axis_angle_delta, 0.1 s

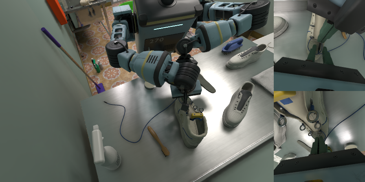R 571 -42 1019, -18 23 -96, -17 -96 -20, 2. L 533 -33 1015, 67 -13 -73, -20 -98 -1, 22. Base. Camera 886 -278 1560, -60 4 -80, 17 98 -8

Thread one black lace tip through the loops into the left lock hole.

right position: 0.0 0.0 0.0; rotation: 0.56 0.13 0.82 0.5; gripper: 0.0
left position: 0.0 0.0 0.0
base: 0.0 0.0 0.0
